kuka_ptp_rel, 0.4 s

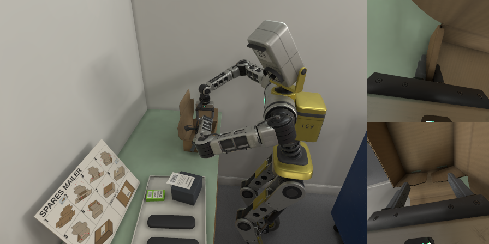R joints 95 53 -113 97 91 -71 -52, 452 -274 868, -1 0 -100, 100 8 -1, 87. L joints 68 9 -95 86 46 -79 87, 468 -23 805, 38 2 -93, 5 -100 0, 9. Torso joints 409. Base. Camera 155 1002 1641, 28 -81 -52, -95 -30 -5

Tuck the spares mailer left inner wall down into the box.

R: PTP_REL {A1 -0.06, A2 -0.11, A3 0.03, A4 -0.24, A5 0.10, A6 -0.03, A7 -0.15}
R: GRIP(88.0)
L: PTP_REL {A1 -1.13, A2 -0.22, A3 -0.51, A4 -1.35, A5 -0.90, A6 1.36, A7 -0.38}
L: GRIP(8.2)
